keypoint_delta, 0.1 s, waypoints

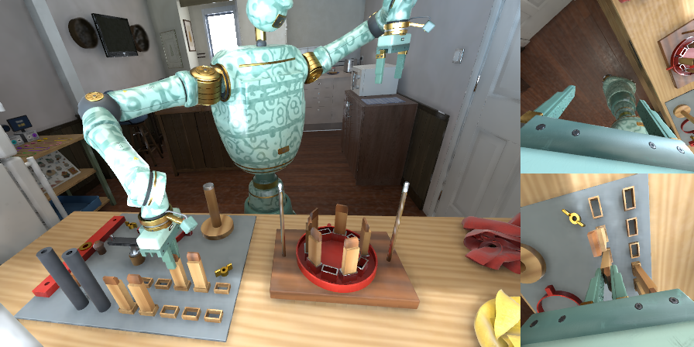R -254 435 404, -1 100 0, -13 0 -99, 13. L 416 116 828, 0 100 0, -81 0 -59, 110. Base. Camera 543, -4 47 88, 100 9 0

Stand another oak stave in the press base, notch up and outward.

R501472504500500489503500514 L500500500500501500500501500 B500500500
